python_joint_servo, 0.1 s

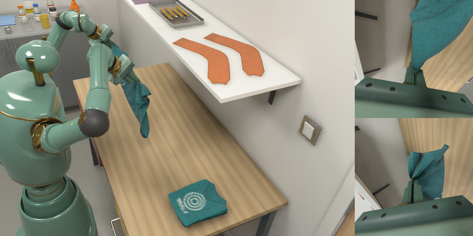R joints 153 45 -92 116 -112 101 -52, 472 -150 446, 68 13 -72, -73 -2 -68, 4. L joints 149 36 -85 113 139 -128 33, 469 157 451, 68 12 -72, -73 -1 -69, 3. Torso joints 241. Base. Camera 163 -1237 1142, 33 71 -62, 92 -40 3
right.servo_j([2.675, 0.781, -1.597, 2.018, -1.954, 1.767, -0.904])
right.gripper.move(0.004)
left.servo_j([2.592, 0.635, -1.480, 1.966, 2.428, -2.237, 0.571])
left.gripper.move(0.003)
torso.move(0.241)
base.move(0.000, 0.000, 0.000)

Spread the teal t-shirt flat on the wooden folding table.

right.servo_j([2.646, 0.848, -1.566, 2.108, -2.039, 1.662, -0.829])
right.gripper.move(0.001)
left.servo_j([2.608, 0.642, -1.505, 2.040, 2.307, -2.253, 0.633])
left.gripper.move(0.000)
